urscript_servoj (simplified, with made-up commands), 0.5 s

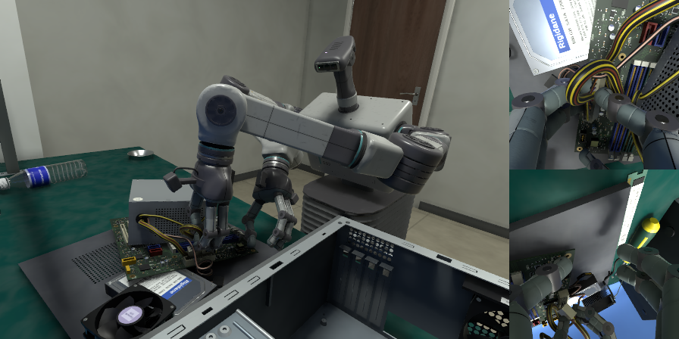R joints 140 7 -112 97 64 -45 17, 754 180 46, 57 42 -71, -15 90 41, 44, tips 0 -31 145, 12 30 147, -12 30 146. L joints 122 16 -74 59 80 -97 127, 871 140 70, 15 -5 -99, -8 -100 4, 2, tips 0 9 143, 12 -7 144, -12 -13 147. Torso joints 20. Camera 1113 529 355, -65 -70 -31, -74 67 5
right: servoj([2.4479, 0.1279, -1.9546, 1.6923, 1.1240, -0.7848, 0.3039])
right: rq_move(166)
right: set_thumb([0.000, -0.031, 0.145])
right: set_index([0.012, 0.030, 0.147])
right: set_middle([-0.012, 0.030, 0.146])
left: servoj([2.1292, 0.2792, -1.2976, 1.0272, 1.4008, -1.6958, 2.2238])
left: rq_move(251)
left: set_thumb([0.000, 0.009, 0.143])
left: set_index([0.012, -0.007, 0.144])
left: set_middle([-0.012, -0.013, 0.147])
set_torso([0.020])

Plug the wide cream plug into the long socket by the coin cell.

right: servoj([2.4449, 0.1293, -1.9548, 1.6934, 1.1242, -0.7828, 0.3072])
right: rq_move(154)
right: set_thumb([0.000, -0.036, 0.146])
left: servoj([2.1364, 0.2705, -1.3071, 1.0172, 1.3885, -1.7028, 2.2300])
left: rq_move(255)
left: set_thumb([0.000, -0.007, 0.135])
left: set_index([0.012, 0.003, 0.139])
left: set_middle([-0.012, 0.004, 0.140])
